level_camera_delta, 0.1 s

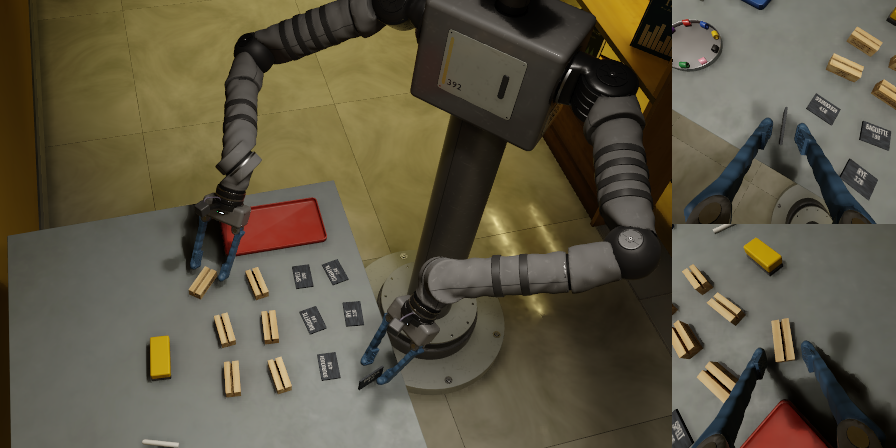R -202 1415 947, -25 80 -54, -91 0 42, 54. L 160 1396 703, -44 84 -32, -59 0 80, 36. Camera 1443, 4 79 61, 100 -6 0

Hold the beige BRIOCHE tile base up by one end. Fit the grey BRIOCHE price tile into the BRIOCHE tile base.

R500501499500500500500 L500500500
